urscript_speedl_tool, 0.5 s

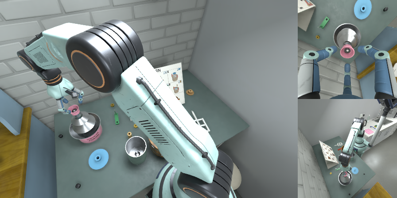R -366 491 378, -2 100 0, -86 -1 -51, 60, tips 0 -38 146, 33 19 146, -33 19 146. Base. Camera 804, 0 77 64, 100 0 0

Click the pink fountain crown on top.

speedl(in_tool([0.046, -0.023, -0.037, 0.00, 0.00, 0.00]), a=5)
rq_move(147)
set_thumb([0.000, 0.000, 0.000])
set_index([0.000, 0.000, 0.000])
set_middle([0.000, 0.000, 0.000])
set_base([0.000, 0.000, 0.000])
